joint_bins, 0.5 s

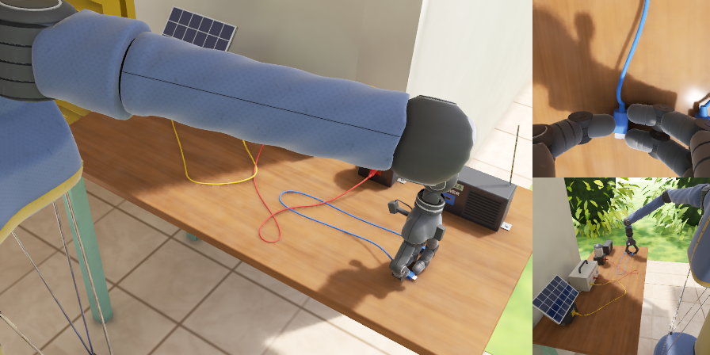R joints 79 67 -110 85 -67 2 112, 618 -661 12, -16 2 -99, 98 -8 -16, 11, tips 0 -18 159, 15 16 160, -15 15 160. Torso joints 848. Base. Camera -351 -987 1068, 62 47 -63, 62 -79 2

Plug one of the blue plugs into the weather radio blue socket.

127 131 130 130 133 127 130 0 128 134 124 128 123 126 128 124 125 128 128 128 128
